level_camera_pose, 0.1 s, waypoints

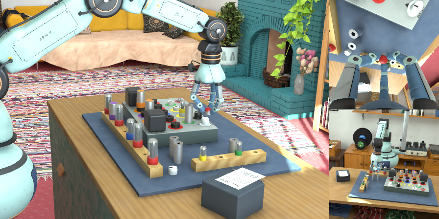R 145 483 1511, 0 100 1, 99 0 12, 19, tips 0 -18 146, 13 8 146, -16 9 146. Base. Camera 646, 0 31 95, 100 -1 0
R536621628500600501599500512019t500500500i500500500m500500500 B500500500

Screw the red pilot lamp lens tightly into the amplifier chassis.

R536621628500600499599500511004t500509496i488492493m512493494 B499518500
